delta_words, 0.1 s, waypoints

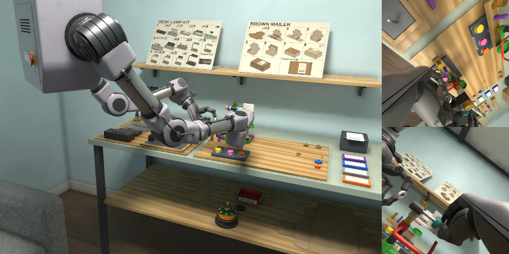R 239 413 1386, 30 50 81, 13 -86 49, 11, tips 15 32 125, 22 59 125, 5 57 125, -12 43 56, -28 40 51. L 126 420 1436, 92 1 -40, 1 -100 -1, 7, tips 16 -30 108, 22 -60 109, 5 -44 67, -12 -41 59, -27 -38 54. Base. Camera 1377, 1 30 95, 100 -2 0

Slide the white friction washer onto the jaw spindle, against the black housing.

R left 22 up 1 away 10 tipaway 0 close 11t504523492i500489496m500490495r500500500l500500500 L right 0 close 7t501496499i500502499m500500501r500500500l500500500 B499500500
